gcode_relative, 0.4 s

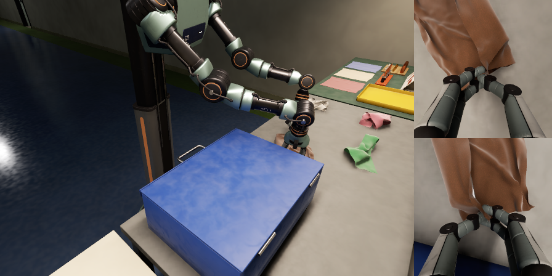R 590 -101 860, -1 24 -97, 100 -4 -2, 0, tips 0 -2 141, 12 5 145, -12 1 143. L 580 118 862, -7 -34 -94, -91 40 -8, 0, tips 0 -1 143, 12 -4 147, -12 4 144. Base. Camera 541 -968 1458, -29 79 -54, 94 35 0

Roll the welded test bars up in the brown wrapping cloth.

T1 G91 G1 X-0.8 Y0.4 Z-11.4 A0.1 B1.9 C0.4 S0.0
T2 G91 G1 X1.5 Y-0.9 Z-11.1 A0.1 B1.2 C1.4 S0.1
